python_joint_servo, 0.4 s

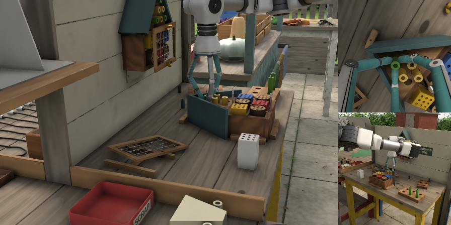R joints 62 62 -63 94 -103 93 54, 508 -337 937, 0 0 -100, -90 44 0, 13, tips 0 -12 199, 13 7 199, -10 7 199. Torso joints 420. Base. Camera 738 821 1310, -9 -94 -34, -99 10 -2
arm.servo_j([1.084, 1.085, -1.098, 1.633, -1.799, 1.615, 0.946])
arm.gripper.move(0.013)
arm.move_thumb(0.000, -0.012, 0.199)
arm.move_index(0.013, 0.007, 0.199)
arm.move_middle(-0.010, 0.007, 0.199)
torso.move(0.420)
base.move(0.000, 0.000, 0.000)

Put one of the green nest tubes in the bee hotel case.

arm.servo_j([1.084, 1.086, -1.098, 1.635, -1.798, 1.615, 0.947])
arm.gripper.move(0.020)
arm.move_thumb(0.000, -0.015, 0.199)
arm.move_index(0.014, 0.009, 0.199)
arm.move_middle(-0.013, 0.008, 0.199)
